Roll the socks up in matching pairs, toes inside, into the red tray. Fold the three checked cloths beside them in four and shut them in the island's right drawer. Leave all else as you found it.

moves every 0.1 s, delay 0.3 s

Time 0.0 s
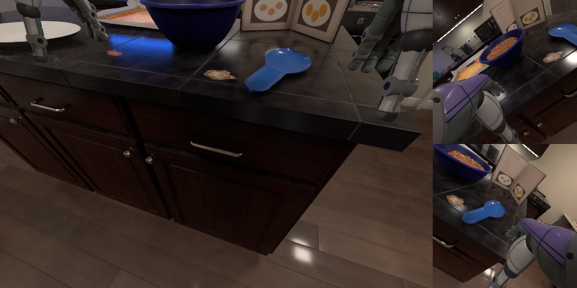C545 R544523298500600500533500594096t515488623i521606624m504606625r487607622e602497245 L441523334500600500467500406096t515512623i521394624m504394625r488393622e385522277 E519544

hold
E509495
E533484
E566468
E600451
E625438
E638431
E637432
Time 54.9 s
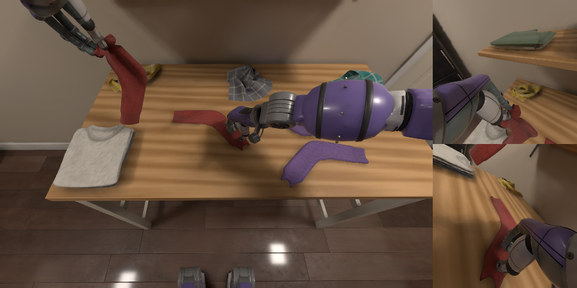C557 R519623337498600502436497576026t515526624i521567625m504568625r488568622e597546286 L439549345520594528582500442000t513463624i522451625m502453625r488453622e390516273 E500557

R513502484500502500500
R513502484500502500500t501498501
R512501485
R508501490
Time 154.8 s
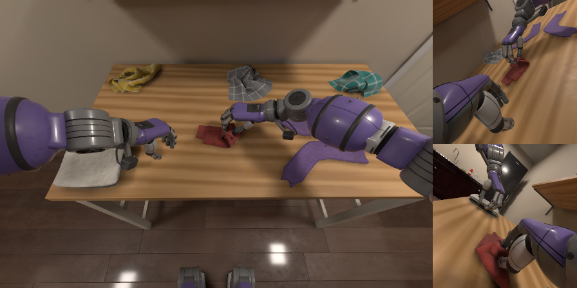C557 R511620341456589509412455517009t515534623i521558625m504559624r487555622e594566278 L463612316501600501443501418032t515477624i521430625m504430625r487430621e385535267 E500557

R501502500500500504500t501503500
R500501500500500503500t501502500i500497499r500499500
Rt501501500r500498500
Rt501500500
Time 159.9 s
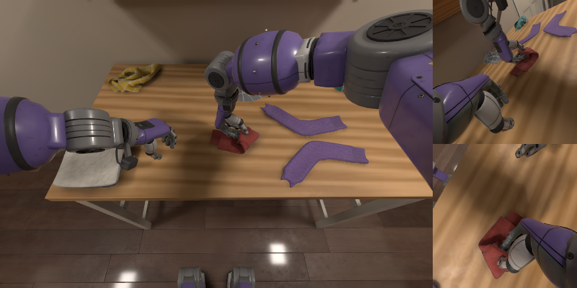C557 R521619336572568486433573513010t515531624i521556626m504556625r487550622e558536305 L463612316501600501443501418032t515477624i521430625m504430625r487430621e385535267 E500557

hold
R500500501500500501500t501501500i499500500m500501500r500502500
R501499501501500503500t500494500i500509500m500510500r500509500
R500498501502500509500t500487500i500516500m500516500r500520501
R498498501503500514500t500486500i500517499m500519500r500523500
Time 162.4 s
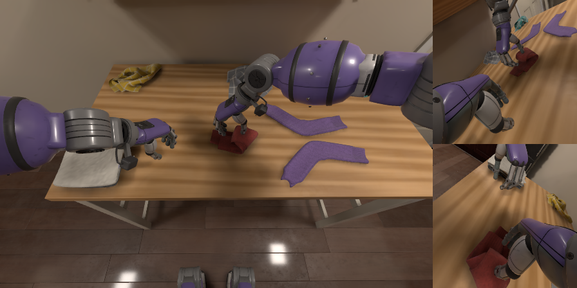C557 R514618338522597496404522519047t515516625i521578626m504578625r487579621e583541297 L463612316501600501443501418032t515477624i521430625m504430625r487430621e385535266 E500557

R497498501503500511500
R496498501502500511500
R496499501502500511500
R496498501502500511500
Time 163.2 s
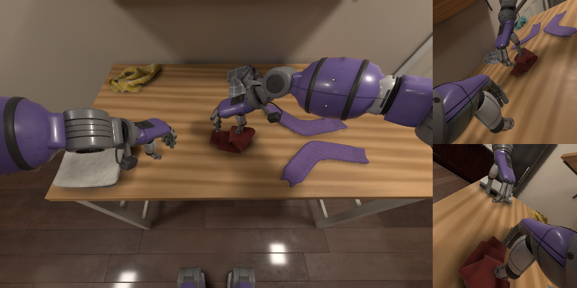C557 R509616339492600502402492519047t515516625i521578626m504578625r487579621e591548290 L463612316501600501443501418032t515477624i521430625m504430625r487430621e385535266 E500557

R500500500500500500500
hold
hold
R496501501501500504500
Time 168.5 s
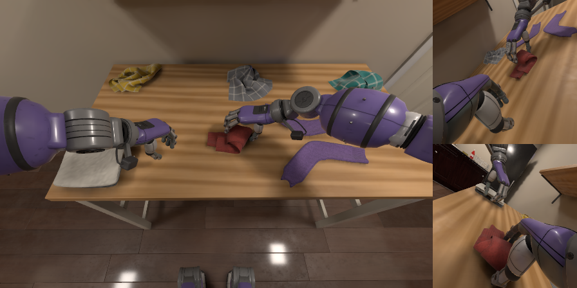C557 R520621338474596507407473524067t515505625i521588626m504587625r487586622e600558278 L463612316501600501443501418032t515477624i521430625m504430625r487430621e385535267 E500557

R499500500501500505500t500509500i500487500m500487500r500488500
R499500500502500505500t500510500i500487500m500494500r500495500
R499501500502500504500t500511500i500493500m500495500r500496500
R499501500501500504500t501503499i500496499m500497499r500494500
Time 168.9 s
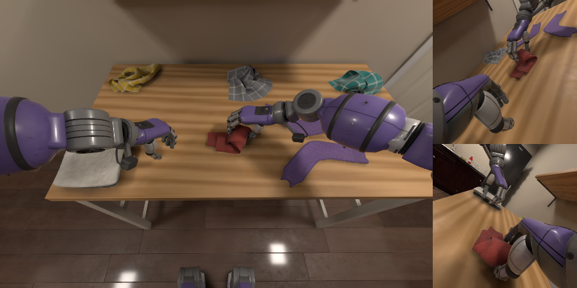C557 R520621338467594508409466523039t515518625i521574626m504571626r487570622e600561276 L463612316501600501443501418032t515477624i521430625m504430625r487430621e385535267 E500557

R499500500501500504500t501507498i500494498m500494499r500491500
R500501500501500505500t501510497i499491497m500493498r500492500
R500501500501500505500
R499502500501500505500i500495499
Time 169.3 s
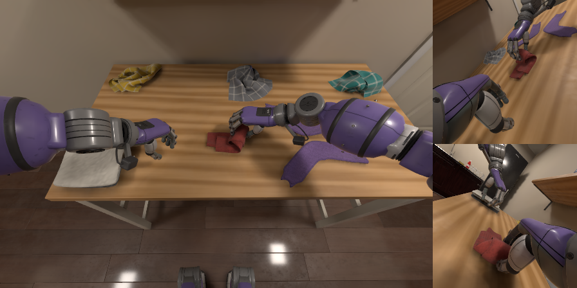C557 R519621338462592510411460522022t515527624i521564625m504564625r487562622e600564274 L463612316501600501443501418032t515477624i521430625m504430625r487430621e385535267 E500557

R499501500501500504500i500495499
R499502500501500504500m501497500r500499500
R499501501501500504500t500505499
R499502500501500505500t500503500i500496500r500499500
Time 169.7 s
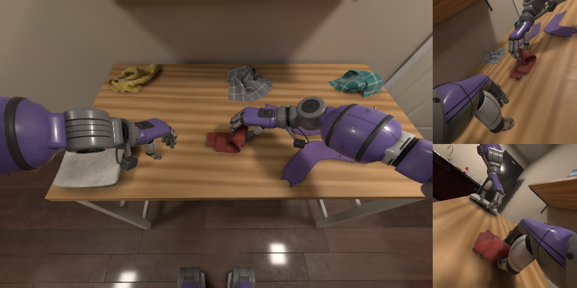C557 R519621338455589511414454522013t515532623i521560625m504559624r487556622e599567272 L463612316501600501443501418032t515477624i521430625m504430625r487430621e385535267 E500557

R499502500501500505500t500501500i500497500m500498500r500499500
R499503500501500504500t500501500r500498500
hold
Rt500501500
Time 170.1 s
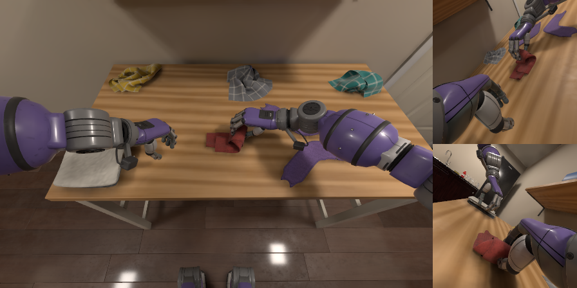C557 R518621338450586513417448521013t515531624i521560625m504559625r487555622e598570270 L463612316501600501443501418032t515477624i521430625m504430625r487430621e385535267 E500557

hold
Rt500501500i500498499
Ri500498500
Rt500500501
hold
R499500500t500501500r500499500
R498497500499499494500i500497499m500497500r500498500e503487509
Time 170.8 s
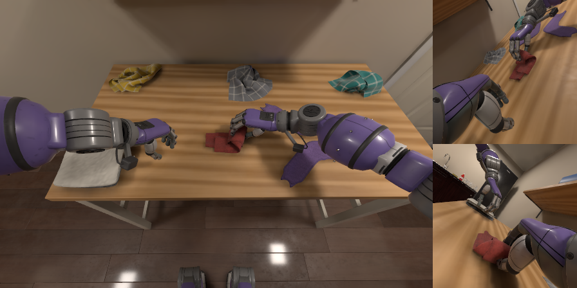C557 R518621338448584513418446521014t515530624i521560626m504558626r487553622e598571270 L463612316501600501443501418032t515477624i521430625m504430625r487430621e385535267 E500557

R496493500497497488500
R496490500497496485500
R496491499496497485500
R496492499497497485500
R496494499497497485500
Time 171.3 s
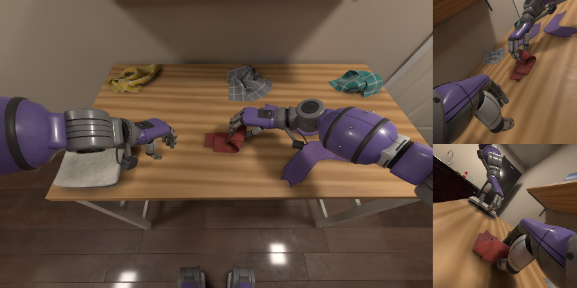C557 R517620338457590510412456519014t515528625i521559626m504557626r487551622e599564275 L463612316501600501443501418032t515477624i521430625m504430625r487430621e385535267 E500557

R495496499498497485500
R495496500498497485500e490476520
R495496499498497485500
R495496499497497485500
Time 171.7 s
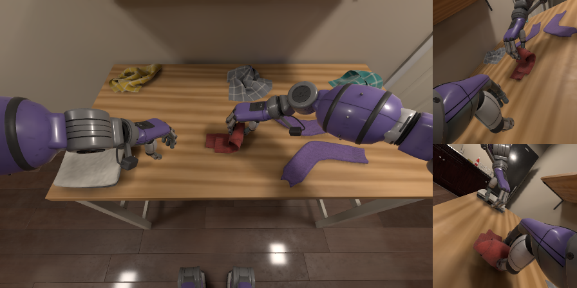C557 R516618337477597504404477517014t515528625i521559626m504556626r487551622e597554283 L463612316501600501443501418032t515477624i521430625m504430625r487430621e385535267 E500557

R495496499497497484500
R495496500498497484500
R495497499498497485500
R495497499498498485500
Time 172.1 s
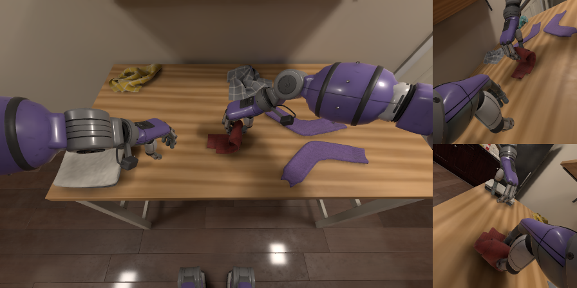C557 R515616337498600501401498513014t515528625i521559626m504556626r487551622e591546290 L463612316500600501443501418032t515477624i521430625m504430625r487430621e385535267 E500557

R495498499499498485500
R494499500499497486500
R494501499499497487500
R494501499499498487500i500498500e475489512
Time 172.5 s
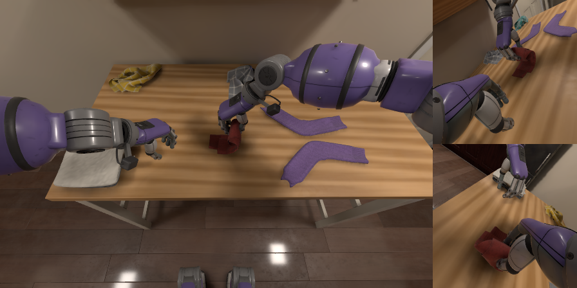C557 R514615337521598498403521509014t515528625i521558626m504556626r487551622e583540297 L463612316500600501443501418032t515477624i521430625m504430625r487430621e385535267 E500557

R494501499500498486500
R494500499500497486500
R494501499499497487500t500503499i500498499r500499500
R494501499499498487500
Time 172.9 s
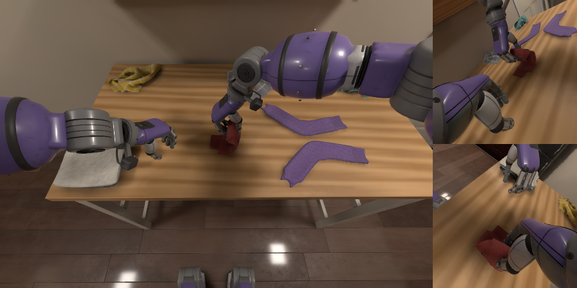C557 R512615336539592498408539506014t515528625i521558626m504556626r487551622e573536301 L463612316500600500443501418032t515477624i521430625m504430625r487430621e385535267 E500557

R494501499500498486500
R494502499500498487500
R494503499499498489500
R494505499499499491500
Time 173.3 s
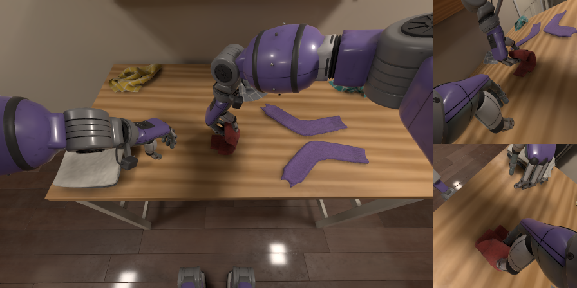C557 R511615336557582499418557502014t515528624i521558625m504556626r487550622e561535304 L463612316500600501443501418032t515477624i521430625m504430625r487430621e385535266 E500557

R493506499500500492500
R493506499501500492500
R493506499500500492500
R494505500500500492500
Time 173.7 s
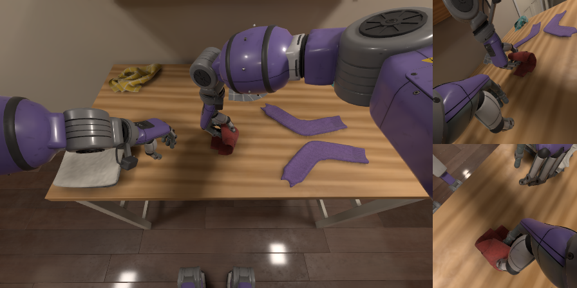C557 R509616335569573499427569500014t515528624i521558625m504556626r487550622e551536305 L463612316500600501443501418032t515477624i521430625m504430625r487430621e385535267 E500557

R496503500
R498501500t500503500
hold
hold
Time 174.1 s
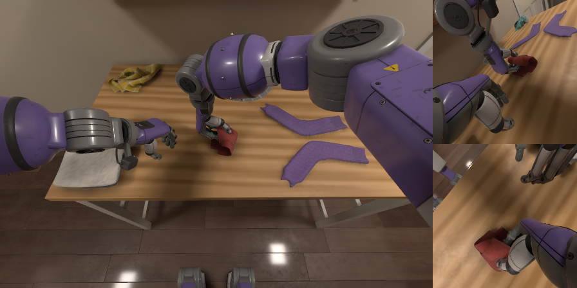C557 R506618335576565499435576500014t515528624i521558625m504556626r487550622e543538305 L463612316500600501443501418032t515477624i521430625m504430625r487430621e385535266 E500557

hold
R501500497
R502501495
R502501494
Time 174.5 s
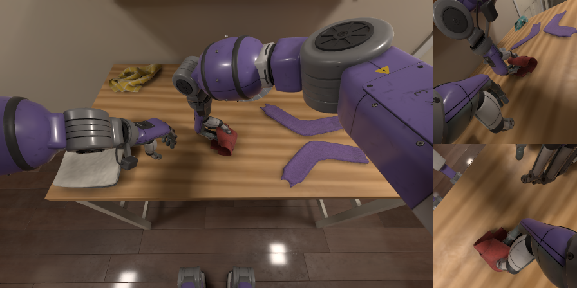C557 R506618335576564500436576501014t515528625i521558625m504556626r487550622e543538305 L463612316501600501443501418032t515477624i521430625m504430625r487430621e385535266 E500557

R501501494500500501500
R501501494
R502501494e504496500
hold
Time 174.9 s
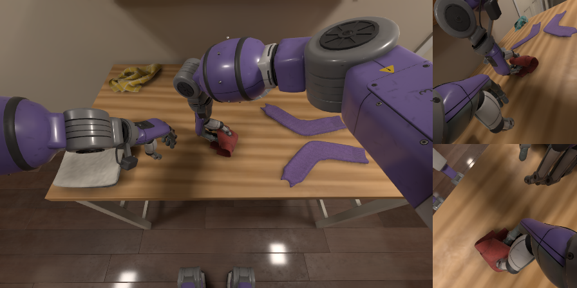C557 R507618333576565500435576501014t515528625i521558625m504556626r487550622e545538305 L463612316501600501443501418032t515477624i521430625m504430625r487430621e385535266 E500557

hold
hold
hold
R500499500500500501500
